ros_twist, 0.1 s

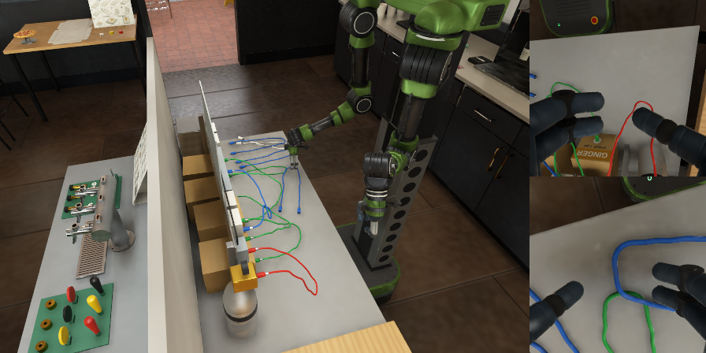R 297 -309 39, -1 0 -100, 18 98 0, 61, tips 0 -40 138, 12 38 139, -12 38 139. L 303 424 351, 1 -17 -99, 18 97 -16, 23, tips 0 21 130, 12 -19 131, -12 -19 130. Base. Camera 799 1057 1229, -18 -73 -66, -97 26 -2

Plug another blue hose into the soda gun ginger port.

right_twist: {linear: {x: 0.000, y: 0.000, z: 0.067}, angular: {x: 0.00, y: 0.00, z: 0.00}}
right_gripper: {position: 0.060}
right_thumb: {thumb_x: 0.000, thumb_y: 0.000, thumb_z: 0.000}
right_index: {index_x: 0.000, index_y: 0.000, index_z: 0.000}
right_middle: {middle_x: 0.000, middle_y: 0.000, middle_z: 0.000}
left_twist: {linear: {x: 0.000, y: 0.000, z: 0.000}, angular: {x: 0.00, y: 0.00, z: 0.00}}
left_gripper: {position: 0.023}
left_thumb: {thumb_x: 0.000, thumb_y: 0.000, thumb_z: 0.000}
left_index: {index_x: 0.000, index_y: 0.000, index_z: 0.000}
left_middle: {middle_x: 0.000, middle_y: 0.000, middle_z: 0.000}
cmd_vel: {linear: {x: 0.000, y: 0.000}, angular: {z: 0.00}}
